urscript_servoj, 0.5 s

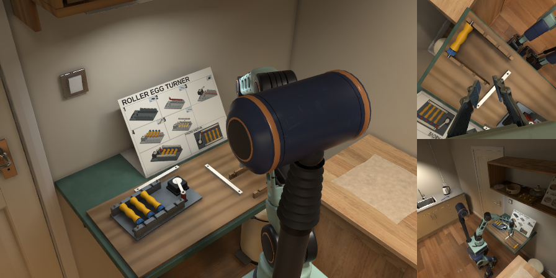R joints 22 24 -9 99 4 58 91, 458 -231 111, 0 0 -100, -84 55 0, 37. Torso joints 300. Camera -390 561 1030, 64 -49 -59, -60 -80 1
servoj([0.3760, 0.4119, -0.1515, 1.7343, 0.0734, 1.0044, 1.5938])
rq_move(188)
set_torso([0.300])

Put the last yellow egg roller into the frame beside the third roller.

servoj([0.4696, 0.5488, -0.3030, 1.5480, 0.1760, 1.0700, 2.0758])
